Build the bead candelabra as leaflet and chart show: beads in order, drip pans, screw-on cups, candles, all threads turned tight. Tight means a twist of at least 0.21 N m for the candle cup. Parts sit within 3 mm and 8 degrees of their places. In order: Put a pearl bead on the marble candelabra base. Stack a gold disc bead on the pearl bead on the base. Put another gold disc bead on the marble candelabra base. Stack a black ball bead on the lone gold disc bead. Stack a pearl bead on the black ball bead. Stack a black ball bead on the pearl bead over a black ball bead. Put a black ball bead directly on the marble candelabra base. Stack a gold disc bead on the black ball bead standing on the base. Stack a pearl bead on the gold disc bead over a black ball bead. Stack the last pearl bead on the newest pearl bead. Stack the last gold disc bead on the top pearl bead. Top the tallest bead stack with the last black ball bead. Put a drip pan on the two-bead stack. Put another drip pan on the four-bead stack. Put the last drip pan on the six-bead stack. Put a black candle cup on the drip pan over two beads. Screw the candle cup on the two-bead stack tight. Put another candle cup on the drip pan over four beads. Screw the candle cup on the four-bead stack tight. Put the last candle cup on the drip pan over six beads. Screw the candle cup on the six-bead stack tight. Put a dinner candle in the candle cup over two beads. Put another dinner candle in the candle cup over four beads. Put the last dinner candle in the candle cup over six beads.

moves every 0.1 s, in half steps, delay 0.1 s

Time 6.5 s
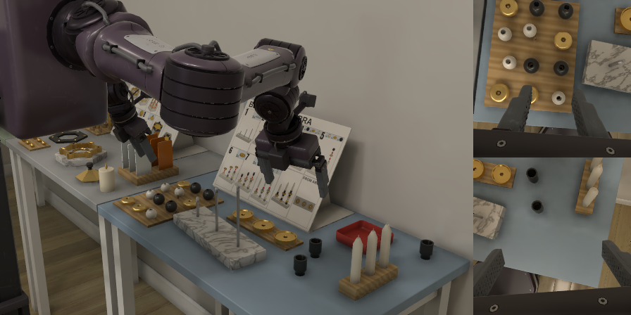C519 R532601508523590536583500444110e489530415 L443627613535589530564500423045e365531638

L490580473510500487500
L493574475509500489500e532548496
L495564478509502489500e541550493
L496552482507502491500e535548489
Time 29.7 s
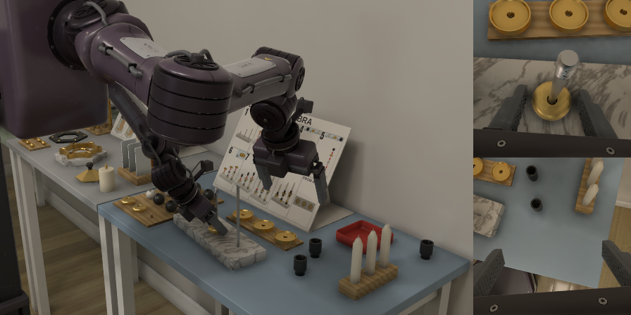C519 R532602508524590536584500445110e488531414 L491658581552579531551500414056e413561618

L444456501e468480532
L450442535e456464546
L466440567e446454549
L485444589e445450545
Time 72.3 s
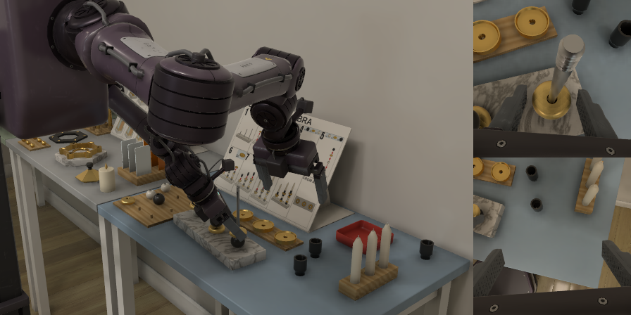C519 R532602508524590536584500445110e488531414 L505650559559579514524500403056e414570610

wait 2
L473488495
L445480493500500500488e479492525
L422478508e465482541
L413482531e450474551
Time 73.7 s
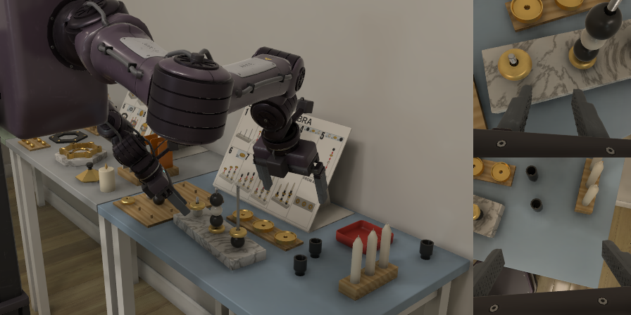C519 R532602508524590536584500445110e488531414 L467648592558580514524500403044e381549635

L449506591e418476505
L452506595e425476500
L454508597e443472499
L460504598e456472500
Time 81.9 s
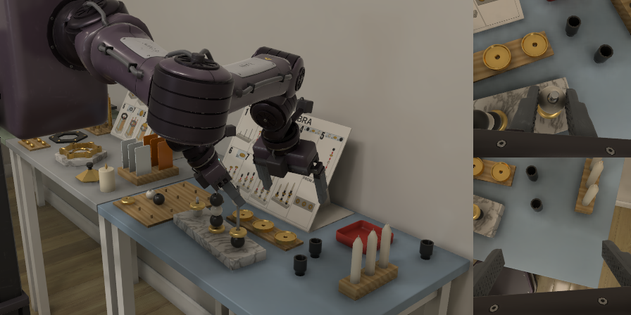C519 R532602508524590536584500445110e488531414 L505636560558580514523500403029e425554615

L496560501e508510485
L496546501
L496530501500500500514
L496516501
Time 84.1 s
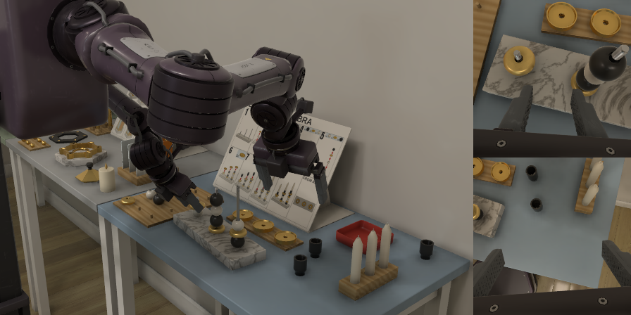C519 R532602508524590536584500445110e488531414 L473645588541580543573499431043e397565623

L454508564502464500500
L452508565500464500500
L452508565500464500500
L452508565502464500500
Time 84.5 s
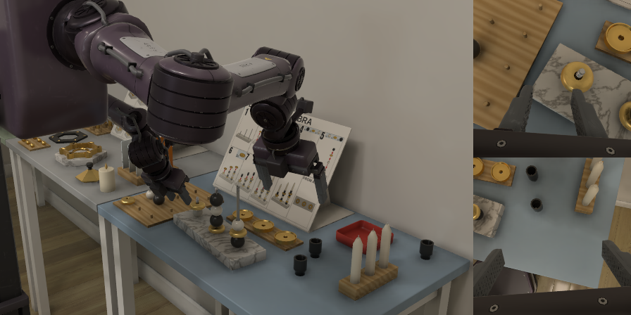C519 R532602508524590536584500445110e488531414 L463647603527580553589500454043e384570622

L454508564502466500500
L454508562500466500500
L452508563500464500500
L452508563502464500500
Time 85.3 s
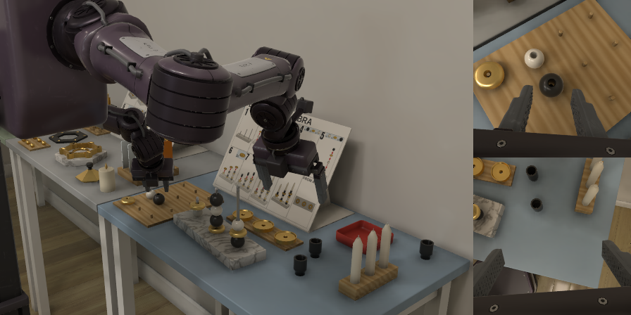C519 R532602508524590536584500445110e488531414 L444651630496580560600500506043e365577614

L474504532502482500500
L482502520500488500500
L491500509500494500500
L496500502
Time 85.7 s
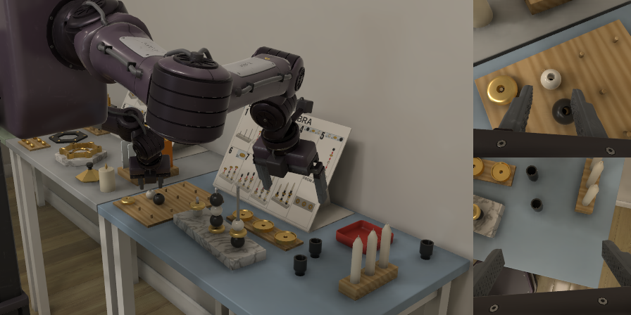C519 R532602508524590536584500445110e488531414 L440652635490580560599500517043e364578612

hold
hold
L495516511
L493532523
L492536529
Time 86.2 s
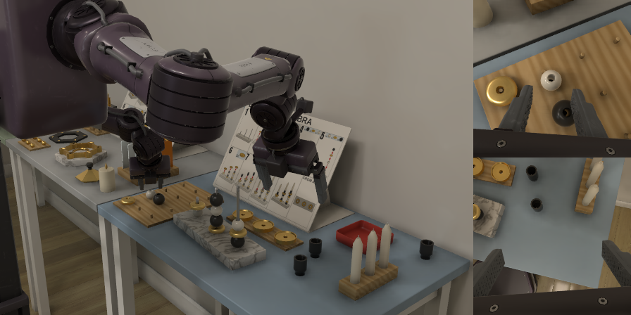C519 R532602508524590536584500445110e488531414 L440654637490580560599500516043e365577615

L493536527
L493528521
L494518515500500500481
L495510507
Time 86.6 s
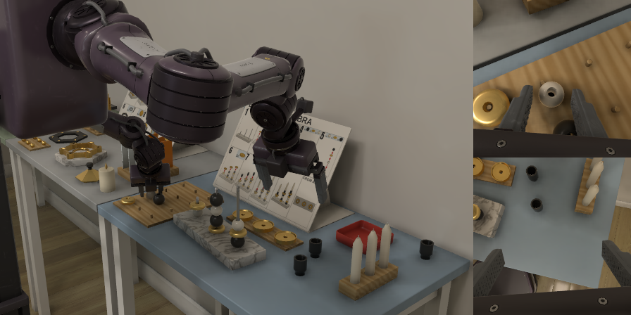C519 R532602508524590536584500445110e488531414 L439662643490579560599500517043e367575617

L498506502
L498502502
hold
hold
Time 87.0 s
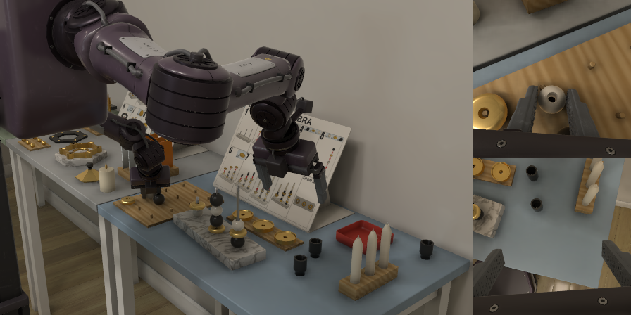C519 R532602508524590536584500445110e488531414 L439663644490579560599500517029e368575617

hold
L498498500500500500493
hold
L498500498500500500504
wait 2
L498472500
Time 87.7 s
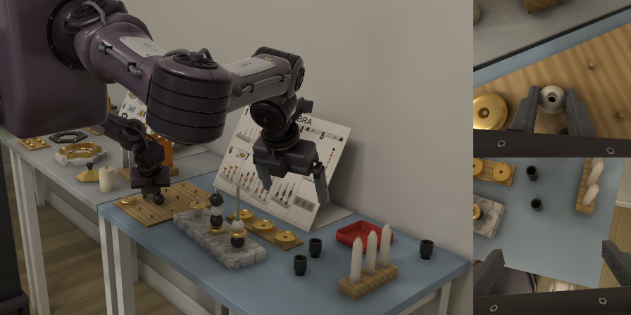C519 R532602508524590536584500445110e488531414 L439663644490579560599500516029e368575617

L503446494498502498500e483502494
L519438475500514500500
L539440455502524500500
L551450441500530500500
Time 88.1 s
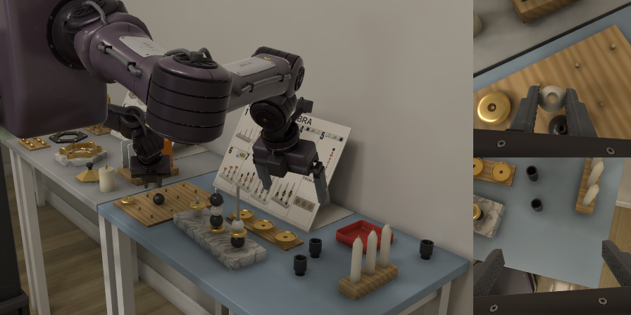C519 R532602508524590536584500445110e488531414 L443650638497580560600500506029e365575617

L554462435500534500500
L554466435500536500500
L554468435500536500500
L556468432500536500500
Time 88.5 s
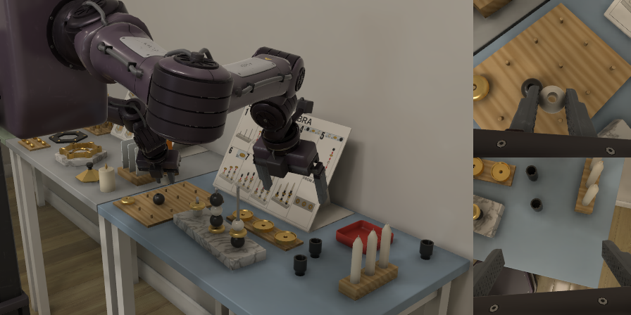C519 R532602508524590536584500445110e488531414 L456642623513580559598500479029e370575618

L554466433500534500500
L552468435500534498500
L554468433500536498500e547500502
L554466433500536500500e550506496
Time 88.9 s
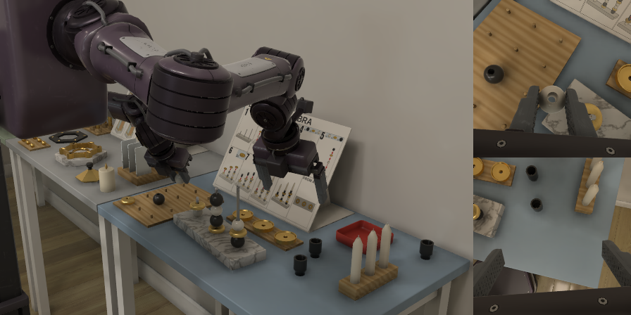C519 R532602508524590536584500445110e488531414 L470634606531579553587500450029e378575618

L554466433500536500500
L554468431500534500500
L552468431498534500500
L552466433498536498500
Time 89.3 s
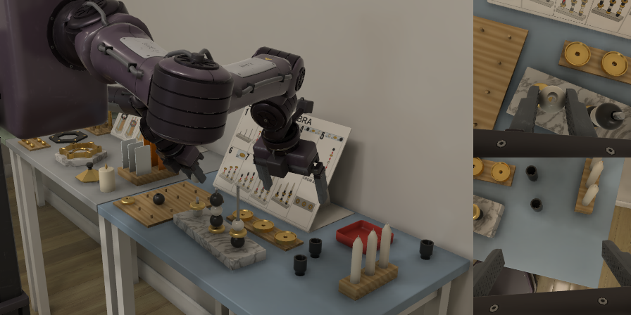C519 R532602508524590536584500445110e488531414 L481628592542580544572500431029e388577615

L552466433500536498500
L552466431500536500500e557496487
L551468429500536500500
L552466431500534500500
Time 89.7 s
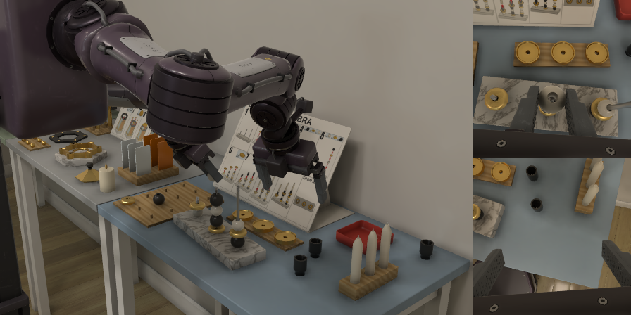C519 R532602508524590536584500445110e488531414 L493621576552580530550500414029e399576613

L548466433500534500500
L543470440500530498500
L534476449500524498500e543482492
L523482463498518500500e535486493
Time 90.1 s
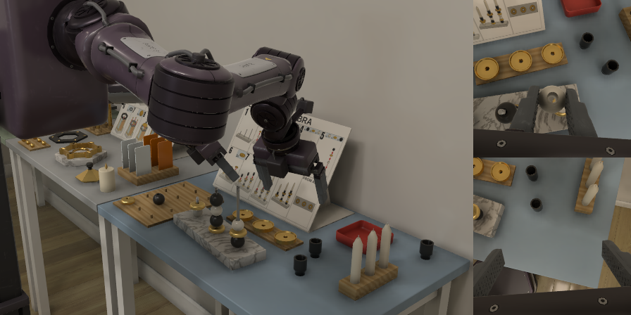C519 R532602508524590536584500445110e488531414 L503615563558579518530500405029e409574609

L515486476498512500500e524492495
L505492489500506498500e510494499
hold
L496498501
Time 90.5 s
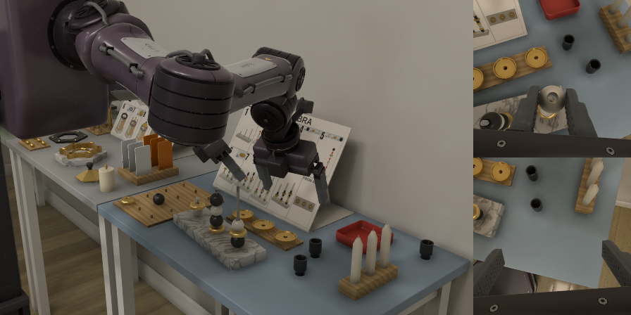C519 R532602508524590536584500445110e488531414 L505613559559579514524499403029e412573609

hold
L498500500
L498510500500500502500
L496522501502500502500
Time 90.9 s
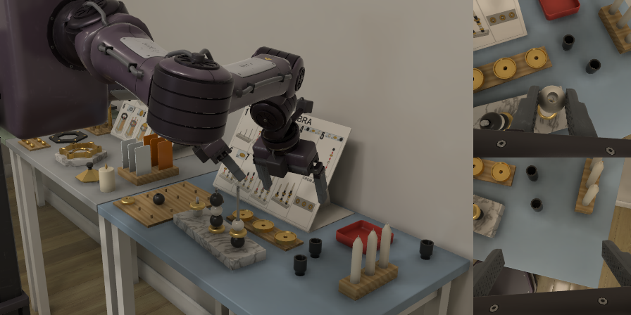C519 R532602508524590536584500445110e488531414 L505614559559580514524500403029e412573609

L496522501
L496520502
L496528502
L496538501
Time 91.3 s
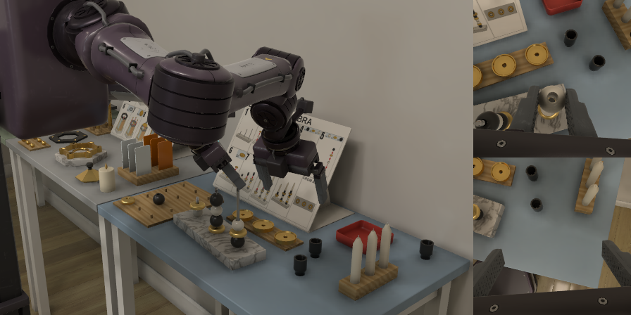C519 R532602508524590536584500445110e488531414 L505620560559580515524501403029e412571611

L498552498
L498564498
L498560500e513482508
L496550501
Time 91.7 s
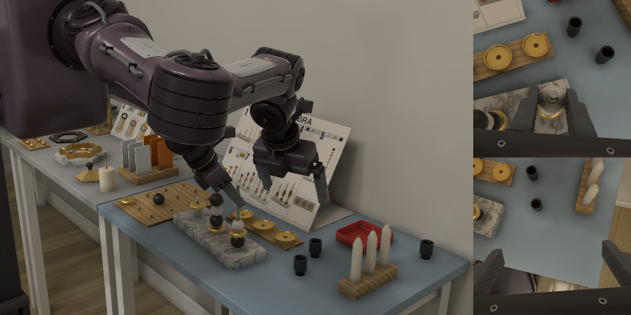C519 R532602508524590536584500445110e488531414 L505633559559580515524501403029e414567613

L496536501
L496526501500502500514
L496512501
L496506501
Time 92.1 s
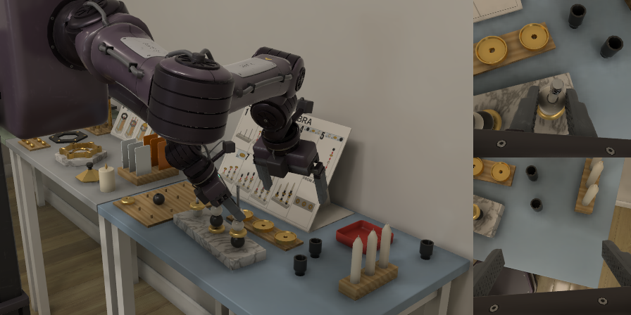C519 R532602508524590536584500445110e488531414 L505640560559580515523501403029e415567613

hold
hold
hold
hold
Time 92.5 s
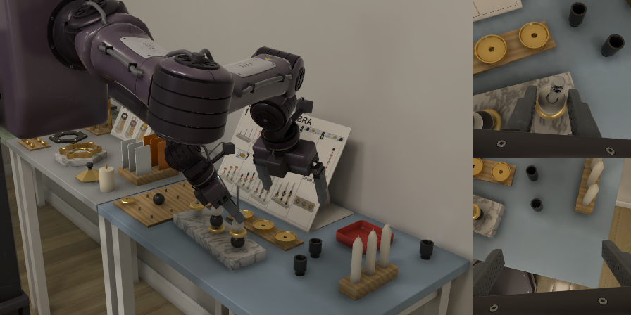C519 R532602508524590536584500445110e488531414 L505640560559580515523501403043e415567613

L498498500
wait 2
L473488493
L446480491500498500515
L422480504e460492533
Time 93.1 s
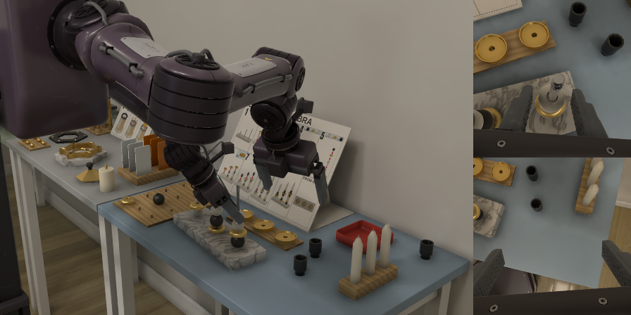C519 R532602508524590536584500445110e488531414 L502638559559580515524501403043e412567614

L408486522e452476549
L413498546
L422512565
L425516572
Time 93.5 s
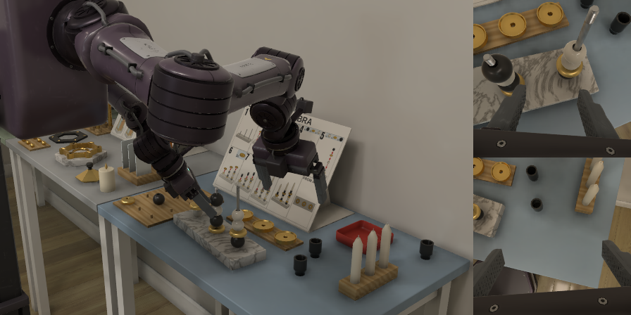C519 R532602508524590536584500445110e488531414 L483637566559580515524501403058e400559626

L424516570e446440547
L424516570e447440539
L424516570498500500500e425458528
L424516570e397480515
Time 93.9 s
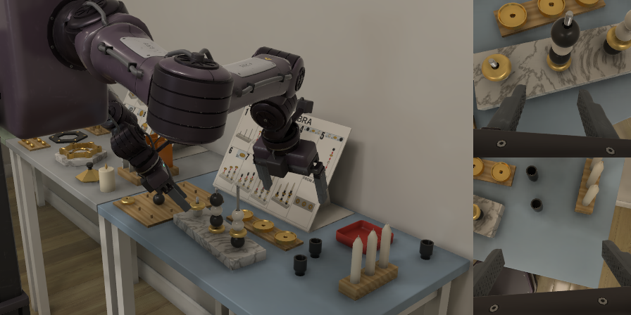C519 R532602508524590536584500445110e488531414 L467641582559580515524500403058e386547635

L422516571e381492503
L422516571e386490493
L425516572e396480487
L425516572
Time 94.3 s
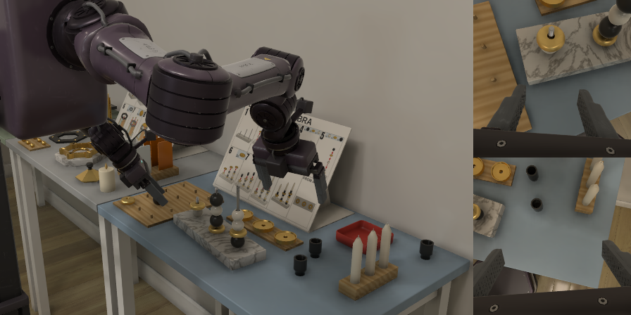C519 R532602508524590536584500445110e488531414 L451644598558580514524500403058e361544635

L427516572
L424516570
L424516568
L426516570
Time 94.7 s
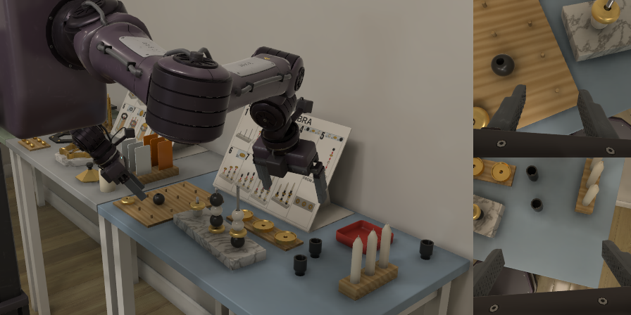C519 R532602508524590536584500445110e488531414 L434648615558580514524500403058e345536631

L430514568
L437512559
L448510547
L462508535
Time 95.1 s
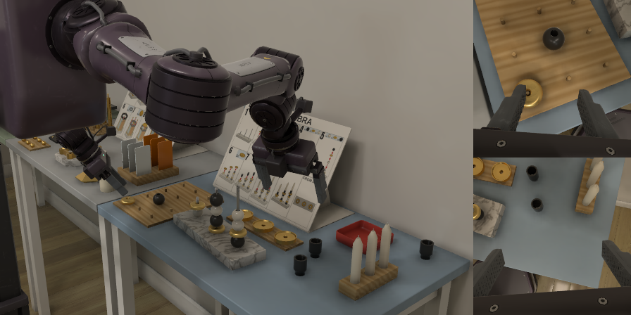C519 R532602508524590536584500445110e488531414 L420651629558580514524499403058e338532628

L477506523
L487502510
hold
hold
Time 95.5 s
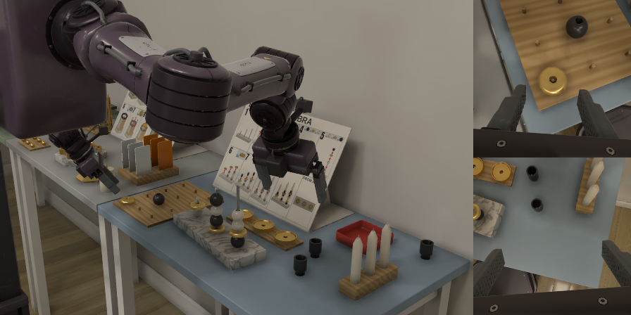C519 R532602508524590536584500445110e488531414 L416652633558580514524500403058e337531627

hold
hold
hold
L500500498
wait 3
L512514500
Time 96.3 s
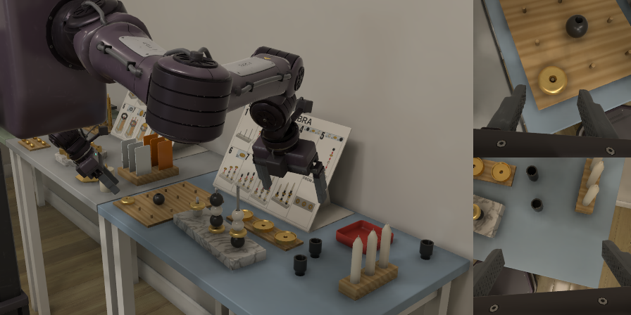C519 R532602508524590536584500445110e488531414 L416652633558580514524500403058e337531627

L525530503
L529538506
L527536507
L521528503
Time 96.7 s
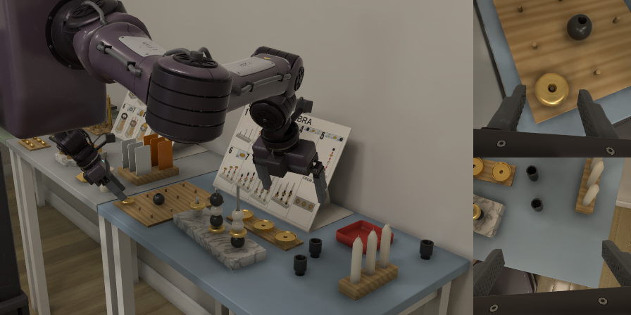C519 R532602508524590536584500445110e488531414 L422660634558580514524499403058e345538631

L512518500502500500480
L506510501
L504504501
L502502500
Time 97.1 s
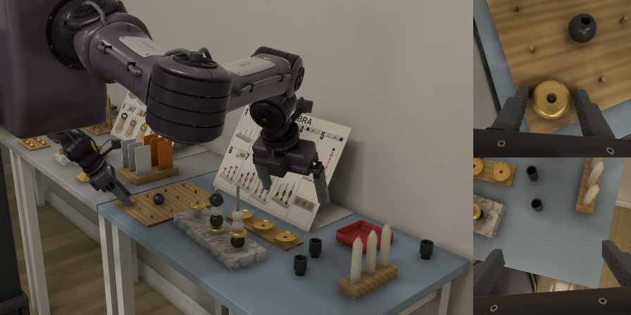C519 R532602508524590536584500445110e488531414 L424663635559580515524500403043e348541631

hold
hold
L498500498500500500493
hold
L498500498500500500504
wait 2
L500472498
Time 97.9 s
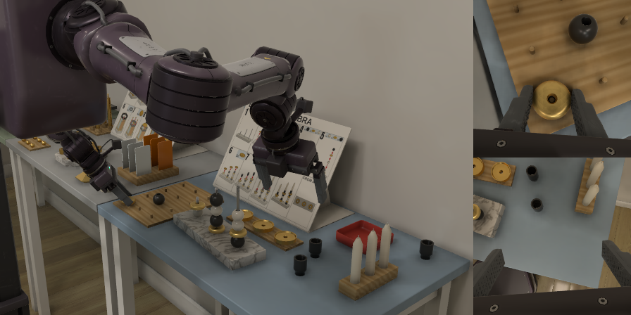C519 R532602508524590536584500445110e488531414 L424663635559580515524500403043e348541631

L505444491
L529434474
L550438451
L567448439
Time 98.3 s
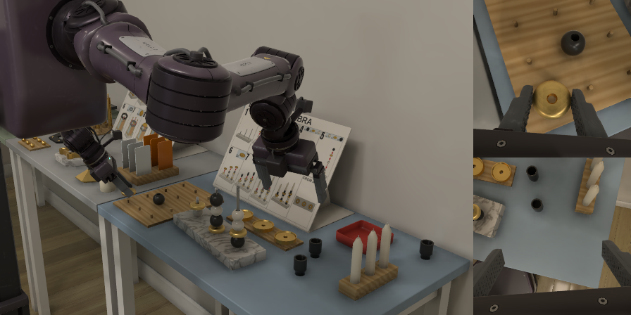C519 R531602508524590536584500445110e488531414 L429652631559580515524500403043e343535630

L574458434
L576462432e541516517
L574462432e551516520
L572462432
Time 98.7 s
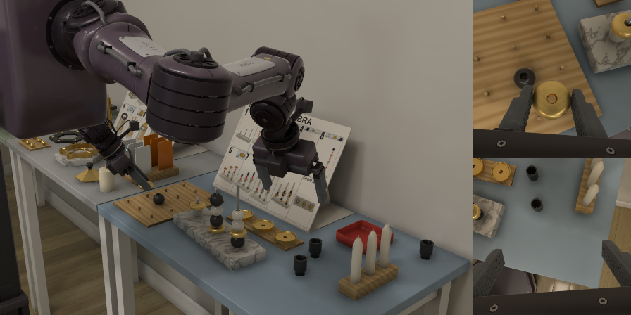C519 R532602508524590536584500445110e488531414 L445643616558580515524500403043e352539633

L572462430498502498500
L572462430
L572462430500500500500e582524512
L572462432
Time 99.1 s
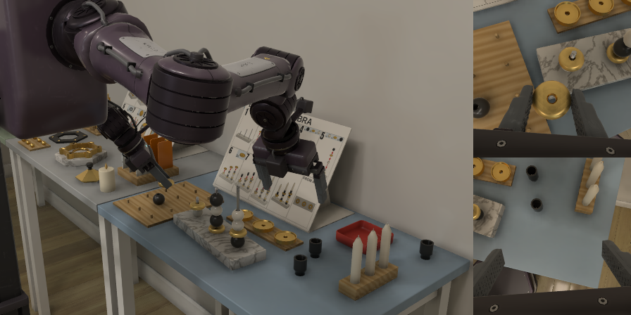C519 R532602508524590536584500445110e488531414 L461634600559580514524499403043e367544636

L574460434
L572462432
L570462432e598536479
L570462432e601536469
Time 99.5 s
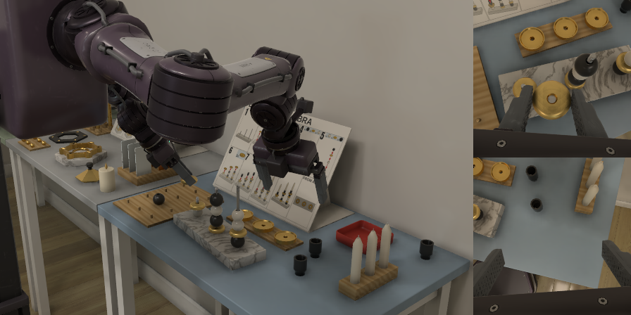C519 R532602508524590536584500445110e488531414 L478626585559580514524500403043e387552633

L572462432e601540457
L570464432e596540447
L566464435e591534442
L559468442
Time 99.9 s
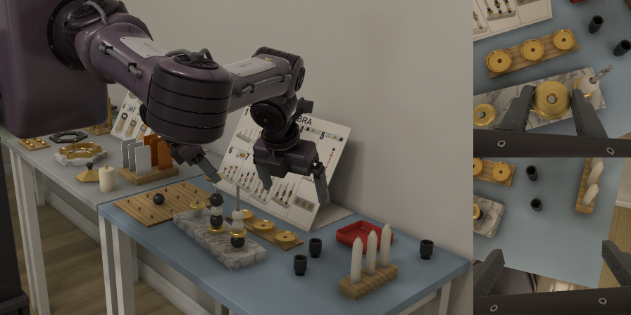C519 R532602508524590536584500445110e488531414 L494618570559580514524500403043e409560622

L548472453
L534478467500502500500
L519486477
L507492489
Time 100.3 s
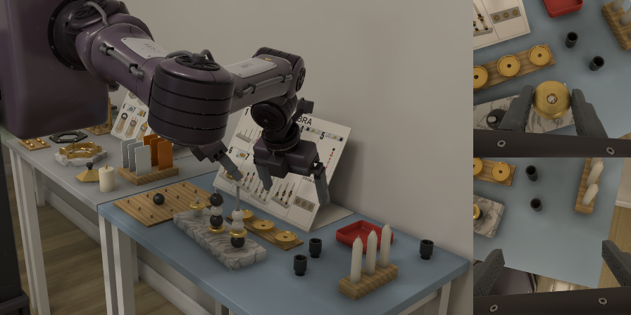C519 R532602508524590536584500445110e488531414 L505613560559580514523500403043e419563613

hold
L498498500
hold
L498502500
